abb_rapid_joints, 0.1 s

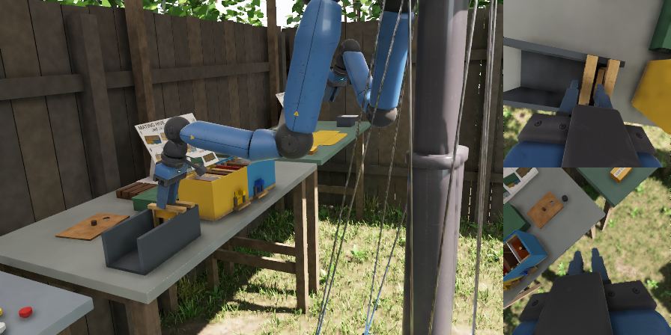R joints 35 7 133 10 -109 -11, 448 -433 343, 51 -16 -85, -31 -95 0, 19. L joints 24 6 96 2 -84 -8, 507 392 126, 30 8 -95, 27 -96 0, 34. Torso joints 825. Base. Camera -438 1061 505, 65 -72 -25, -75 -66 -6
T_ROB_R: MoveAbsJ [35.3,6.8,133.1,9.6,-108.7,-11.5], vmax, fine, tool0;
T_ROB_R: g_MoveTo 19.4;
T_ROB_L: MoveAbsJ [23.6,6.0,95.6,2.4,-83.6,-8.2], vmax, fine, tool0;
T_ROB_L: g_MoveTo 33.7;
Set_torso [824.5];
Set_base [0.0,0.0,0.0];

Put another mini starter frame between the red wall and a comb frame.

T_ROB_L: MoveAbsJ [23.6,5.8,93.2,2.4,-81.0,-8.2], vmax, fine, tool0;
Set_base [-0.1,0.0,0.0];
